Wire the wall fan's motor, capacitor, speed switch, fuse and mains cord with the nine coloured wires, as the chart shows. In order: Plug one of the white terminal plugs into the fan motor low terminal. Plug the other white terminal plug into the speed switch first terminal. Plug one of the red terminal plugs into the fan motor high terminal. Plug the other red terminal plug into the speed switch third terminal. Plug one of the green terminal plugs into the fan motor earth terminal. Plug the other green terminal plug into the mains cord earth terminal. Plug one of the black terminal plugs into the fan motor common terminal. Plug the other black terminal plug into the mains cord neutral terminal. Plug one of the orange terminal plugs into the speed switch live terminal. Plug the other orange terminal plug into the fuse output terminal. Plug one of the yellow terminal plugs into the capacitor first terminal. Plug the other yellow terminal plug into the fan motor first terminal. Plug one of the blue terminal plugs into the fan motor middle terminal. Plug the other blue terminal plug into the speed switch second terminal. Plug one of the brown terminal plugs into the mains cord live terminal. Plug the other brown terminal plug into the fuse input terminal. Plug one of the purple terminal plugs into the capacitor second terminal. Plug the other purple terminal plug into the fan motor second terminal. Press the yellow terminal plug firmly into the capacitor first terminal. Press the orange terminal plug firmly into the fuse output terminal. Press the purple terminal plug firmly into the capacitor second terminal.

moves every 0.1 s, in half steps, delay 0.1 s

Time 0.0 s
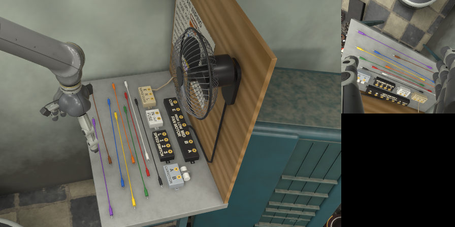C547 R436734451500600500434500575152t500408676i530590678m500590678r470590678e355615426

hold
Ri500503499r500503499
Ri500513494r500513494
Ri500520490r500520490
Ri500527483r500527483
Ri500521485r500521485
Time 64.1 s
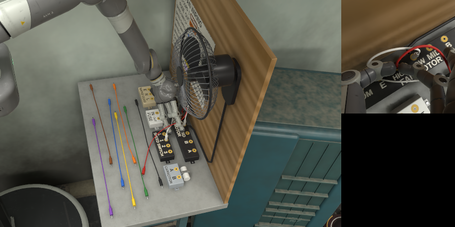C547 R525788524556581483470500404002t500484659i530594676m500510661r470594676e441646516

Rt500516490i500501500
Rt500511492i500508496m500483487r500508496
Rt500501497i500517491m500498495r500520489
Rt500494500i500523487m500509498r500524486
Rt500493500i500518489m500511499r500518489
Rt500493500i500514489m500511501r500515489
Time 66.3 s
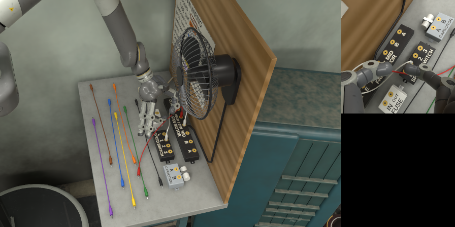C547 R508769494549581468426518435020t500478658i530624657m500520660r470623658e434622513

R444524394512546517500
R454530409510542521500
R463538426506538525500
R475546445504536526500
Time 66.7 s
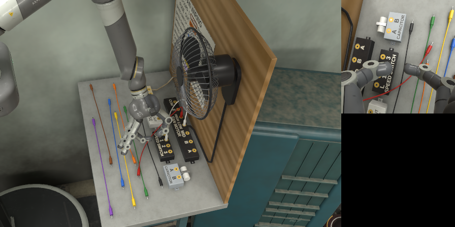C547 R496775472526589462407512464020t500478658i530624657m500520660r470623659e445621494

R485550464504534526500
R494540481502530524500
R497526490500524520500
R498512496501514512500
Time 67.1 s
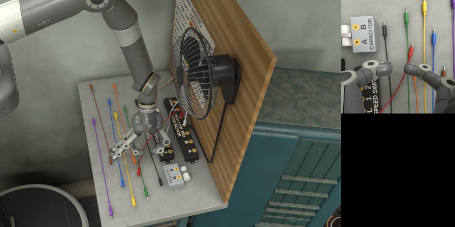C547 R492784465500592460401495488020t500478658i530624657m500520660r470623659e455631477

hold
R500500500
hold
R500502498
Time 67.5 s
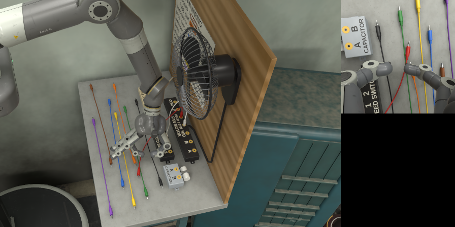C547 R492785465495592461401491492020t500478658i530624657m500520660r470623659e456632475

R493508491
R486514483500502500500
R477524472
R471530465
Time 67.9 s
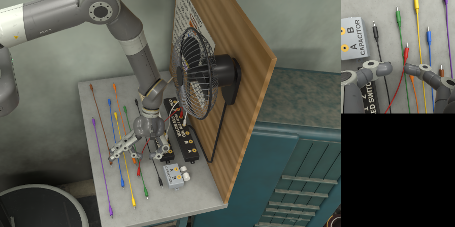C547 R490787462495592461401491493020t500478658i530624657m500520660r470623659e457634474

R471528469500502500500
R480520480
R491518489
R498518498
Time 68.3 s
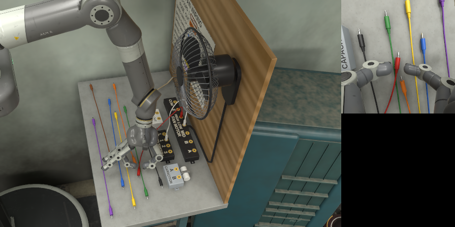C547 R484793456494592461401491494020t500478658i530624657m500520660r470623659e458637474

R500522500
R498524500
R494516499
R490508499
